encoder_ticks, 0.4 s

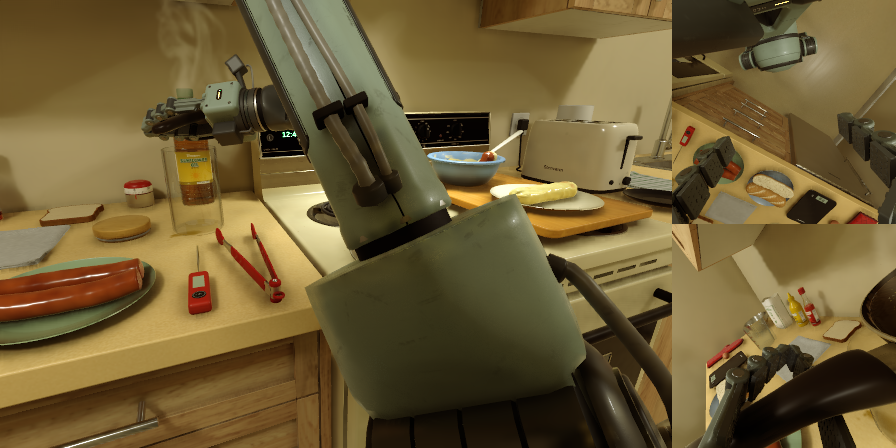R joints 148 11 118 97 -69 -85 103, 600 -526 211, 96 26 -13, 11 -75 -66, 30. L joints 165 11 -111 69 -19 115 -120, 330 6 360, 0 0 -100, 0 100 0, 116. Torso joints 266. Camera 105 -88 253, 36 -87 -33, -93 -38 0
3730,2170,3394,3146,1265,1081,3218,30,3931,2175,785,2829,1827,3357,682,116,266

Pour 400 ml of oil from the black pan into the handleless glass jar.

3732,2154,3382,3153,1265,1081,3185,24,3933,2179,786,2834,1828,3355,683,116,266
